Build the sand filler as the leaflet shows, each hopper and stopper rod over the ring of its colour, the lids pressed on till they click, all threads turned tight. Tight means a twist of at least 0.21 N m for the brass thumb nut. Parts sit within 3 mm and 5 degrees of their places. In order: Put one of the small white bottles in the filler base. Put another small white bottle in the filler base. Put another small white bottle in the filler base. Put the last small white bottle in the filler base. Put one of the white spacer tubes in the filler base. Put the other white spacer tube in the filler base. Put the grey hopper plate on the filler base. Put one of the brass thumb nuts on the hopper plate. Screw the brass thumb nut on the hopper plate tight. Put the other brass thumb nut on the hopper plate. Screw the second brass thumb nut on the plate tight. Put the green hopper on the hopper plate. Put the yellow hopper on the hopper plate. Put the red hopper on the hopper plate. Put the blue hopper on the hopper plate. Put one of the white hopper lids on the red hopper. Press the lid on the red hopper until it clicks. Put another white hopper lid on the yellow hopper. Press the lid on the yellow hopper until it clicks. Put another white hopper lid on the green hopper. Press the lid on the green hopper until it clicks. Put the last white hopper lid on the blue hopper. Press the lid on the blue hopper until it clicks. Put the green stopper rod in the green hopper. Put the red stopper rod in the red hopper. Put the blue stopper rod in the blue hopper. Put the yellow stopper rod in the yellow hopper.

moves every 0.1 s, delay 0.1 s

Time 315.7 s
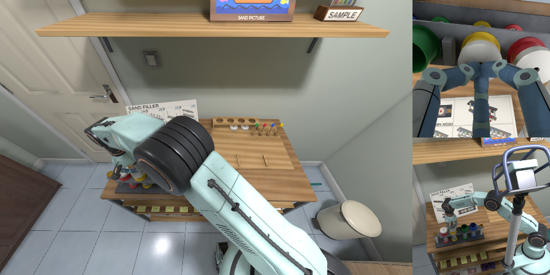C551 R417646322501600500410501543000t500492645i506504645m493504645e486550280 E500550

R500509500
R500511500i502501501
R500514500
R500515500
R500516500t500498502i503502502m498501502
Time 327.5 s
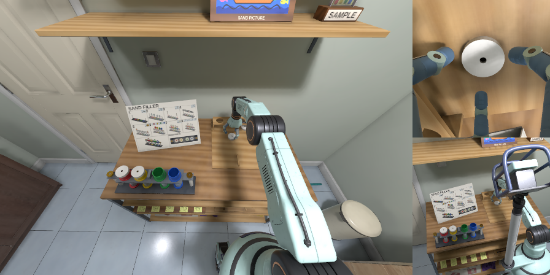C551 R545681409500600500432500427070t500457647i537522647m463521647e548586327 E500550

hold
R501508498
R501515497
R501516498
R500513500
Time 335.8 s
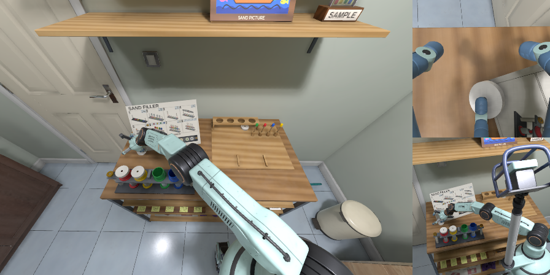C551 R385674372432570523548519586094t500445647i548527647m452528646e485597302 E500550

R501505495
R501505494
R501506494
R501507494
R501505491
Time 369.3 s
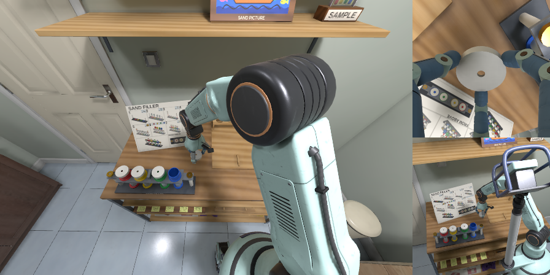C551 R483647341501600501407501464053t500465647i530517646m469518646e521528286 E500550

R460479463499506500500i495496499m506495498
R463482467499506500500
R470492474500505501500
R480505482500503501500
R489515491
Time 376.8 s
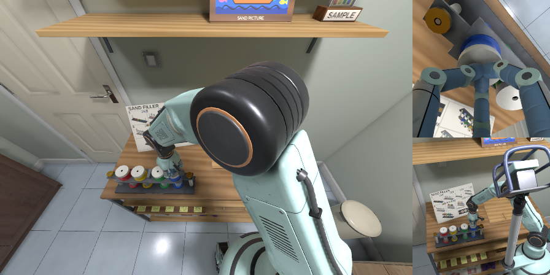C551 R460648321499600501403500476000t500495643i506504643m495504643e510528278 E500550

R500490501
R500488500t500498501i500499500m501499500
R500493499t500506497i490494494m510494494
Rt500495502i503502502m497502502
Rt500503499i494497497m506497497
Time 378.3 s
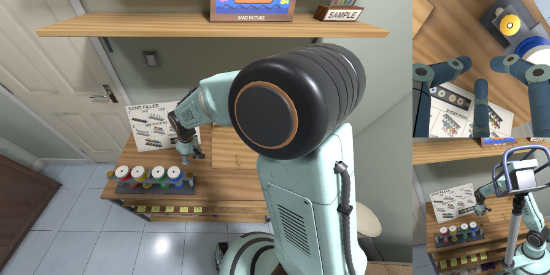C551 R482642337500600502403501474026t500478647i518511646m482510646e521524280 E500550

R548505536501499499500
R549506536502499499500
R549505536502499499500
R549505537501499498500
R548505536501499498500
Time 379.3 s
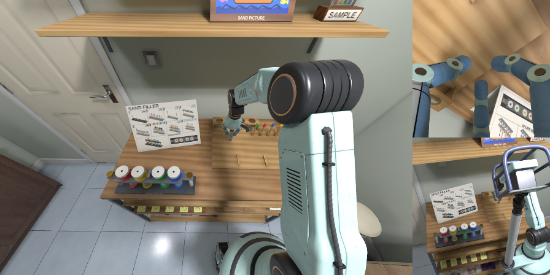C551 R536647376502600505405504470028t500478647i519511646m481511646e542534300 E500550

R549505537502499499500
R549505537
R549505537501499499500
R549505537502499498500
R549505536502499498500
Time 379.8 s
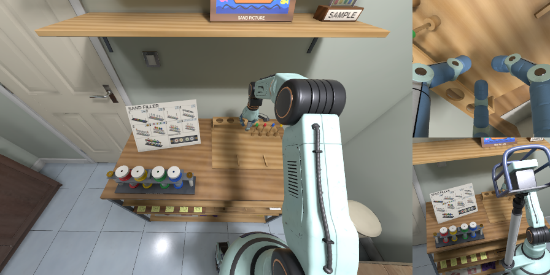C551 R563650396504600507405506468028t500478647i519511646m481511646e555548312 E500550

R544505533502499499500
R536505527
R525507519501499499500
R514512511
R505512505
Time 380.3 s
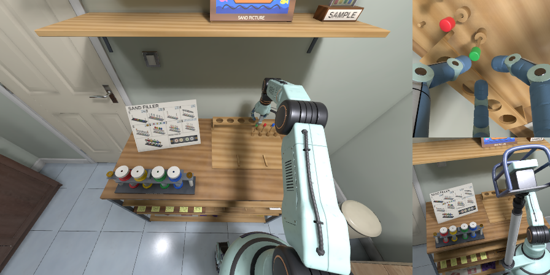C551 R582653411505600508406508467028t500478647i519511646m481511646e565568321 E500550

R501506501501500500500
hold
hold
hold
R501507503
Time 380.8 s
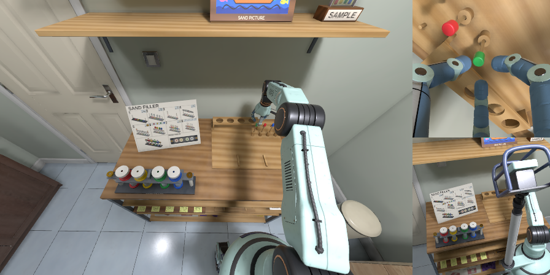C551 R583656411505599509406508467028t500478647i519511646m481511646e566571322 E500550

R502513505
R502516504
R501514501
R500510500
hold
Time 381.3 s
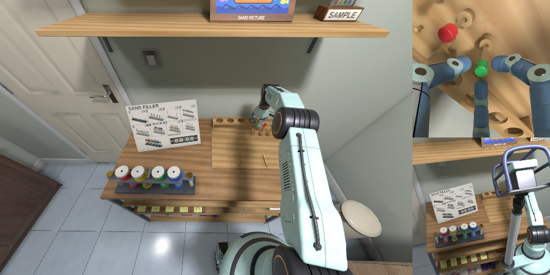C551 R584662413505599509406508467028t500478647i519511646m481511646e566576324 E500550

hold
Rt500506500i497498500m504498500
hold
Ri497498500m504498500
Rt500506500i496498500m504498500
Rt500506500i496498500m504498500
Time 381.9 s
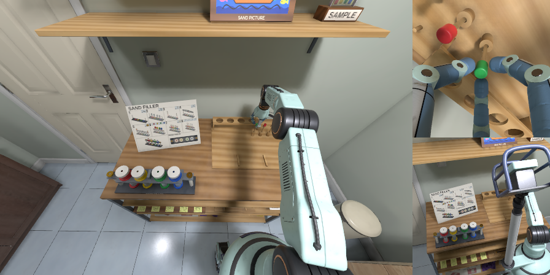C551 R584663413505599509406508467020t500484647i516510646m484509646e566577324 E500550

Rt500506500i496498500m504498500
Ri496497500m504497500
Rt500503498i497497498m504497498
Rt500505497i495496496m506496496
hold
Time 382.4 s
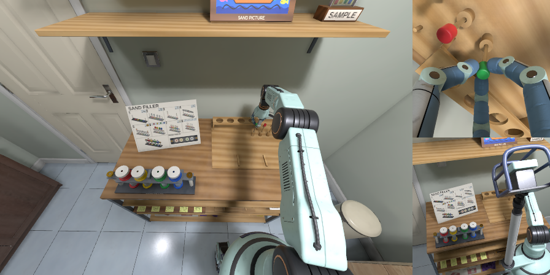C551 R584663413505599509406508467013t500488648i514508647m487508647e566576324 E500550

Ri495497497m505497497
Rt500504498
hold
R500498500
R500489500
R500479500
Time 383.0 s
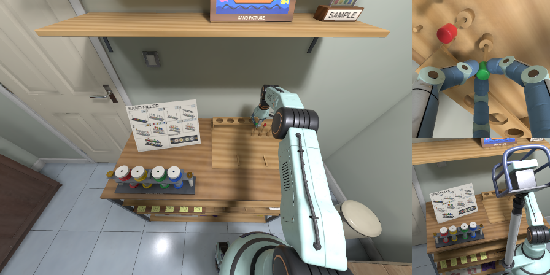C551 R584662413505599509406508467012t500488647i514508646m488507646e566576324 E500550

R500468499
R499463498
R492469494
R481481488
R467487480
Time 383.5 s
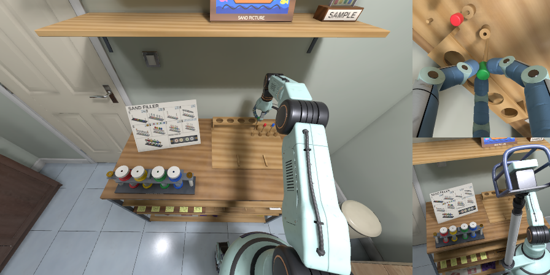C551 R581646411505599510406508467012t500488647i514508646m488507646e565567321 E500550

R457489472
R450488467
R446487465
R445487464499500500500
R446488465
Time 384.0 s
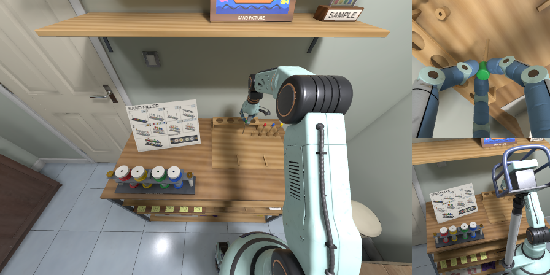C551 R556640395505599510406508467012t500488647i514508646m488507646e553544310 E500550

R446488465
R446488465
R446488465
R446488465i495498498m505498498
R445487465
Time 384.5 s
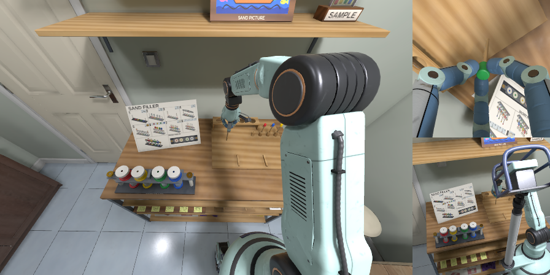C551 R526633376506599510406509467012t500488647i514508646m488507646e541530296 E500550

R446488465
R447488466
R445488465
R445488465
R446488465
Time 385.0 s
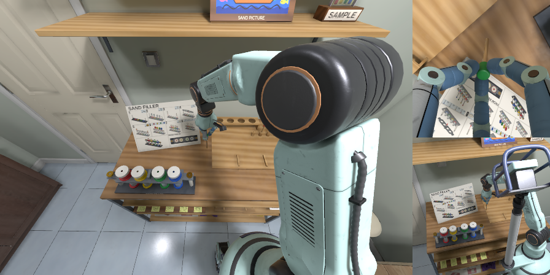C551 R494626355506599510406509467012t500489647i514508646m488508646e529522281 E500550

R446488466
R445487465
R446487466
R446487465
R446488465
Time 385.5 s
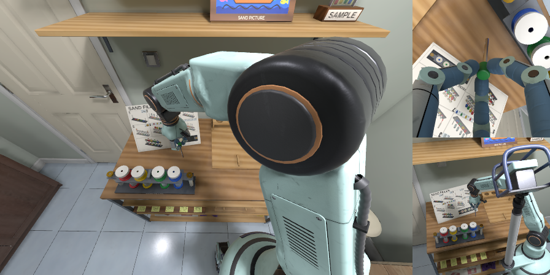C551 R467619338506599510406508467012t500489647i514508646m488508646e520521275 E500550

R447489466
R455491472
R465494478
R479502486
R489509493
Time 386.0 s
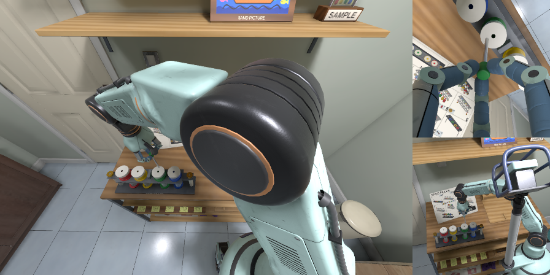C551 R443615322505599509406508467012t500489647i514508646m488508646e509524270 E500550

R496508499
R499503500
hold
R501500500
hold
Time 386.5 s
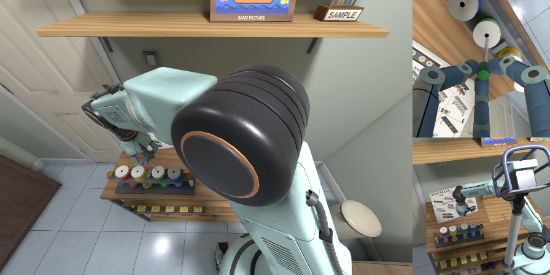C551 R441617321505599509406508467012t500489647i514508646m488508646e507525270 E500550

hold
R500503500
R501507501
R501508501
R501507501
R501504500
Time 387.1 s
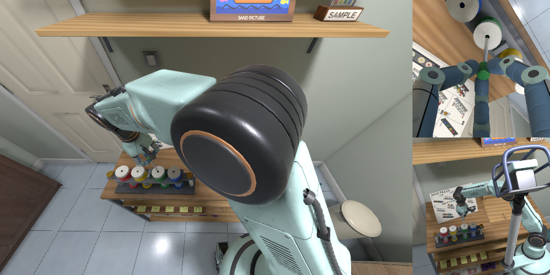C551 R442620321505599509406508466012t500489647i514508646m488508646e507526271 E500550

hold
hold
R499501500
R499502500
R499504500
R500505500
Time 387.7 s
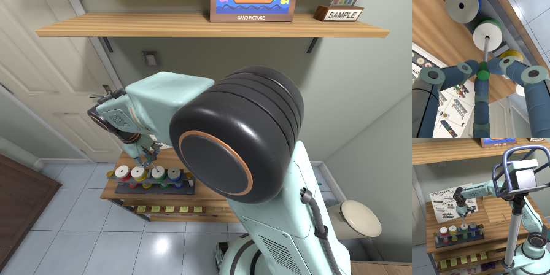C551 R442621321505599509406508467012t500489647i514508646m488508646e506526271 E500550

R500506500
R500506500
R500504500
Rm505496497
hold
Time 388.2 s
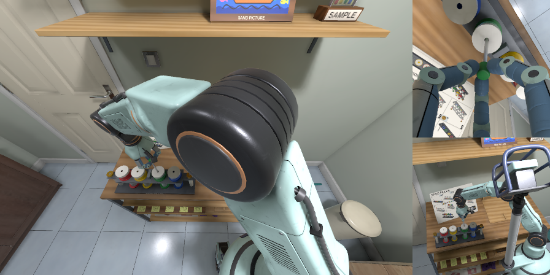C551 R442624321505599509406508466012t500489647i514508646m488508646e506527271 E500550

hold
R500508500
R501517500
R501524501t500503499i496498499m504498498
R501526501499500501500
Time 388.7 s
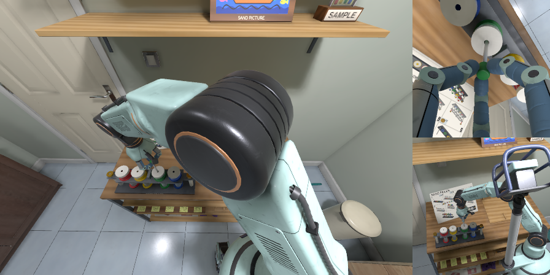C551 R442628321505599509406508466012t500489647i514508646m488507646e505528272 E500550

R501526501
R501524501500500501500i496498498
R500521500
R499518500
R499515500
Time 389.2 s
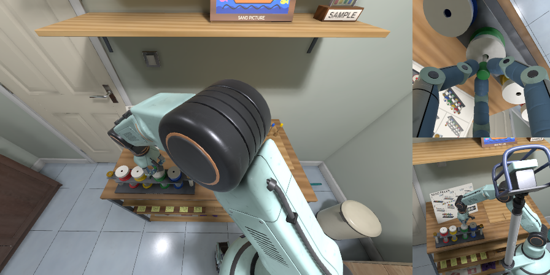C551 R442641322504600508406506466012t500488647i514508646m487508646e501532275 E500550

R500513500
R500507500
hold
hold
hold
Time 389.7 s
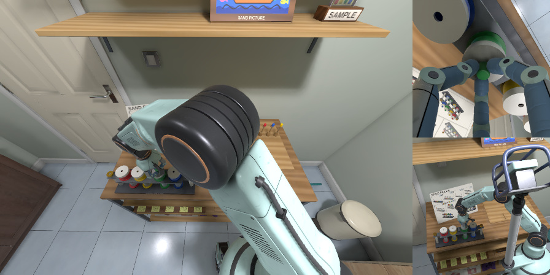C551 R442646322504600508406506466012t500488647i514508646m487508646e500534277 E500550

Rt500501499i498499499m502499499
Rt500499500i499500500m501500500
Rt500498500i502501500m498501500
Rt500496500i504502500m496502500
Rt500491500i506503500m494503500
Rt500493500i504502500m496502500
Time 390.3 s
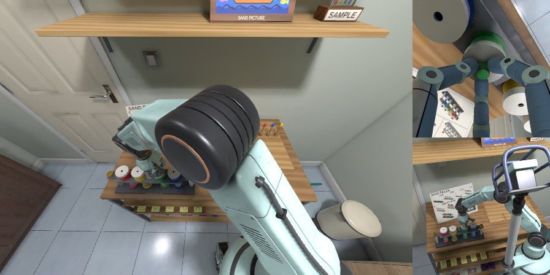C551 R442646322504600508406506466016t500486647i515509646m486509647e500534277 E500550

Ri501500500m498501500
hold
hold
hold
R500490500
R501480500
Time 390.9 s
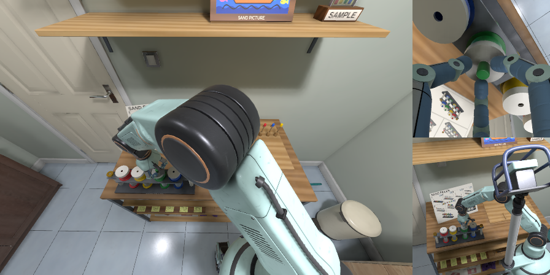C551 R442646322504600508406506466026t500479647i518510646m482510647e500534277 E500550

R506476503
R513478507t500499500i501501500m499501500
R525488515500501500500
R537498522
R548504528
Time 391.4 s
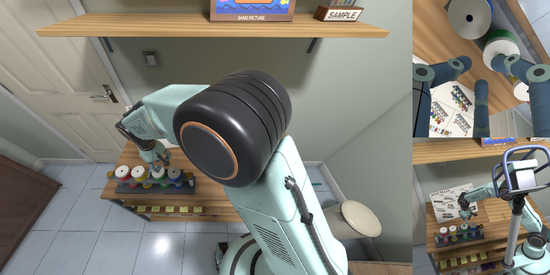C551 R450636326503600509406506467027t500479647i519511646m481511647e506529275 E500550

R553505531500501500500
R556505533
R557506533
R556506533501501500500
R556506533
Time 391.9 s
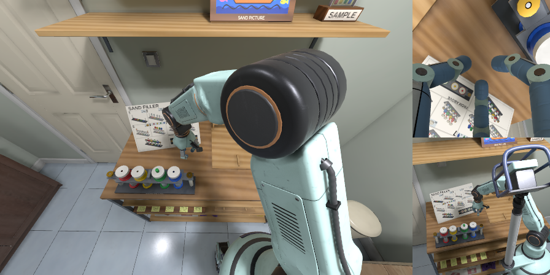C551 R479639343503600508405505468028t500478647i519511646m481511647e519525281 E500550

R555506532
R556506533500501499500
R555505533
R555505533501501500500
R555505533
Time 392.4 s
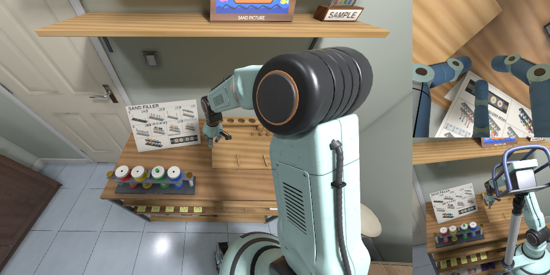C551 R510642361503600508405505469028t500478647i519511646m481511647e532527290 E500550

R556506532501501499500
R555506532
R556506533
R556505533501501500500
R556505533
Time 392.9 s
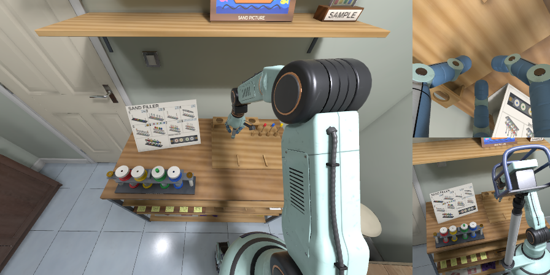C551 R540645379503600509405505471028t500478647i519511646m481511647e544533300 E500550

R555506533
R556506533501501499500
R555506533
R555505533501501500500
R555505533
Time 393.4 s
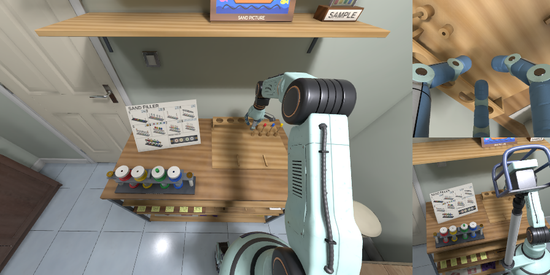C551 R571649397503600509404505472028t500478647i519511646m481511647e558547311 E500550

R554506532501501500500
R547506528
R538506523
R523509514
R511512507
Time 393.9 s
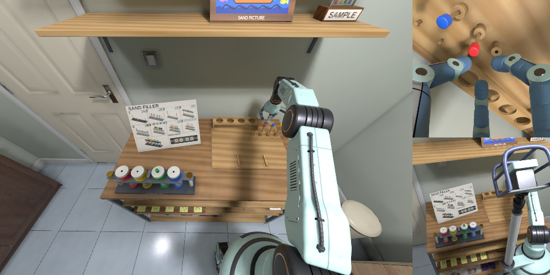C551 R596652411502600509404505473028t500478647i519511646m481511647e572572322 E500550

R503508503
R500503501
hold
hold
R501508501
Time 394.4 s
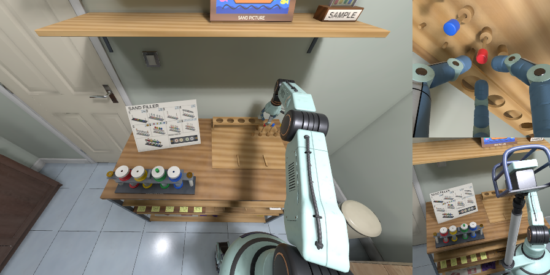C551 R597655412503599510404505473028t500478647i519511646m481511647e574578323 E500550

R502516501501501500500
R501518500
R500514500
R500508500
R500503500
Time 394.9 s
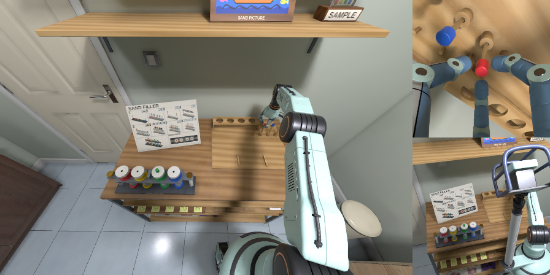C551 R598662413503599511404505474028t500478647i519511646m481511647e574581323 E500550

hold
Rt500506500i496497500m504497500
hold
Rt500506500m504497500
Rt500506500i496498500m505497500
Rt500506500i496498500m505498500
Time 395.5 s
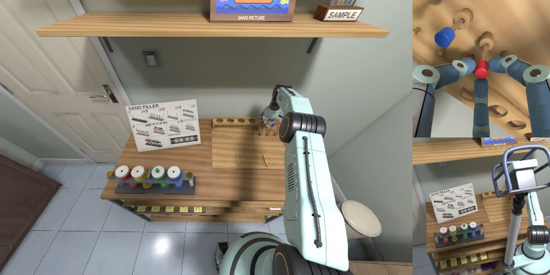C551 R598662412503599511404505474019t500484647i516509647m484509647e574581324 E500550

Rt500506500i496498500m505498500
Rt500502499i498499499m502499499
Rt500505497i494496496m506496496
hold
hold
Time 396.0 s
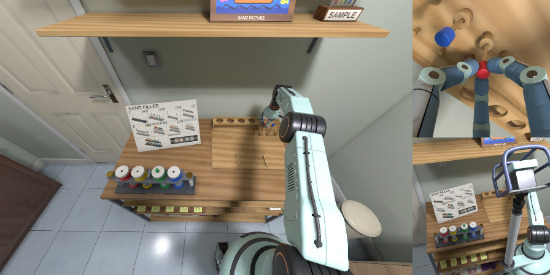C551 R598662412503599511404505474012t500488647i514508647m487508647e574581324 E500550

hold
R500490500
R500479500i494497498
R500468500
R498464499
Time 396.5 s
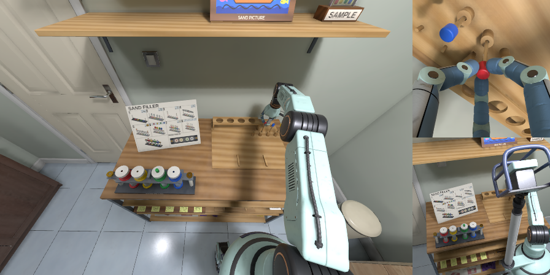C551 R598658413503599511404506474012t500488647i513508646m487507646e574579323 E500550

R492470496
R483481492499499500500
R469488486
R457491480500499500500
R449491476500498500500
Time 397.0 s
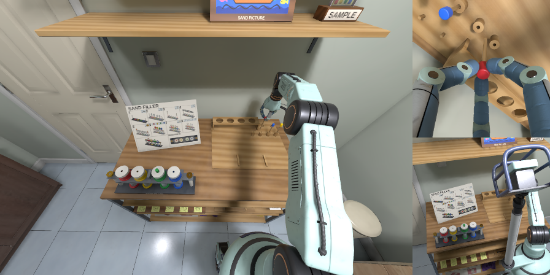C551 R590645409503599510404505473012t500488647i513508647m487507646e570565319 E500550

R445491474499497500500
R442491473
R441491473500498500500
R442491474500498500500
R443491474499498501500
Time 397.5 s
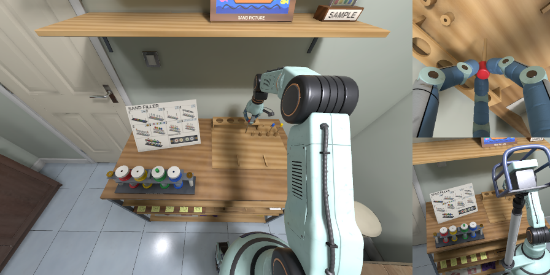C551 R560640396503599511405506470012t500488647i513508647m487507646e555543309 E500550

R443491474499498501500
R442491474499497500500
R443491474499497500500
R444491474
R443490474500498501500
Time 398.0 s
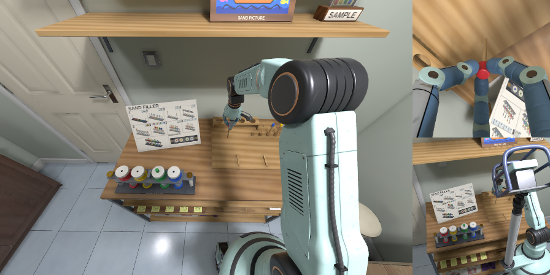C551 R529635382503599511406506465012t500488647i513508647m487507646e541532298 E500550

R442491474500497501500
R443491474
R442491474499498500500
R443491474499497500500
R442491474
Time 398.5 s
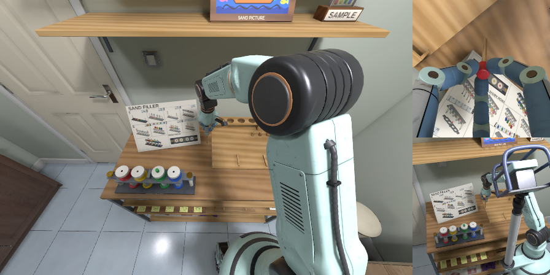C551 R498630367502599511408506462012t500488647i513508647m487507646e529528290 E500550

R442490474500498501500
R443491474500498501500
R443491474499498501500
R443491474499497500500
R442491474500497500500
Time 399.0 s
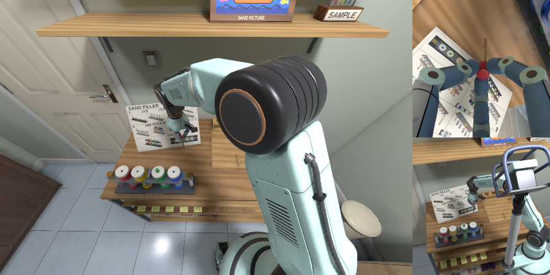C551 R466625353501599511409506458012t500488647i513508647m487507646e516528284 E500550

R443491475500498501500t500504498i493497496m505497498
R442490474500498501500
R443491474500498501500
R442491473500498501500
R444491474499498500500
